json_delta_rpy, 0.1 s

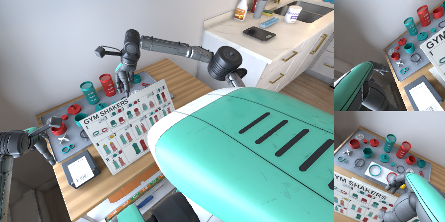R 545 -20 311, -32 25 -91, 94 -6 -35, 49, tips 15 15 125, 24 78 126, 6 78 125, -10 40 66, -21 39 60. L 499 312 270, 0 1 -100, -100 0 0, 96, tips 15 12 123, 23 -106 124, 6 -106 125, -10 -40 66, -22 -39 60. Base. Camera 19 159 786, 52 -40 -75, -62 -79 -2

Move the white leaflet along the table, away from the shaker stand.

{"right": {"position": {"x": 0.1, "y": 0.0, "z": -5.1}, "grip": 0.47, "thumb": {"thumb_x": 0.0, "thumb_y": -2.0, "thumb_z": 0.0}, "index": {"index_x": -0.1, "index_y": 1.4, "index_z": 0.0}}}
